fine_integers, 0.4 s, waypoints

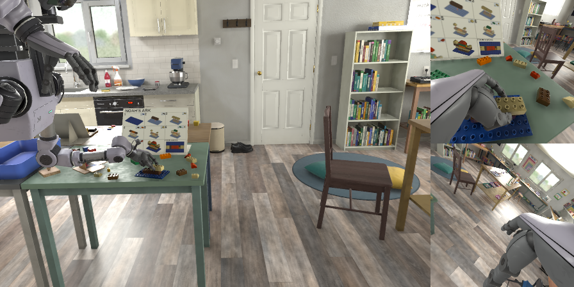R 278 -354 565, 0 0 -100, 100 0 0, 96, tips 15 -12 123, 26 105 124, 5 106 125, -16 106 122, -40 102 103. L 435 366 43, 58 -27 -77, -30 -95 10, 15, tips 15 -25 124, 22 -66 126, 5 -45 63, -12 -43 56, -28 -39 51. Base. Camera 505 -1207 668, 15 94 -31, 98 -17 -3
27805,-35387,56504,22211,22205,-2,9600,1499,-1205,12306,2592,10542,12444,500,10632,12533,-1610,10617,12174,-3972,10202,10319,43478,36591,4269,27560,-3765,9537,1539,1454,-2485,12438,2213,-6574,12572,500,-4473,6330,-1176,-4275,5575,-2759,-3939,5074,0,0,0

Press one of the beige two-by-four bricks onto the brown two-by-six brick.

27796,-35369,56466,22215,22205,0,9600,1499,-1201,12307,2592,10539,12445,500,10631,12533,-1610,10615,12175,-3972,10200,10320,43439,36604,3866,27571,-3732,9538,41,1724,-3828,12170,2064,-5235,12160,500,-4475,6322,-1161,-4238,5608,-2737,-3946,5067,-1,36,-6
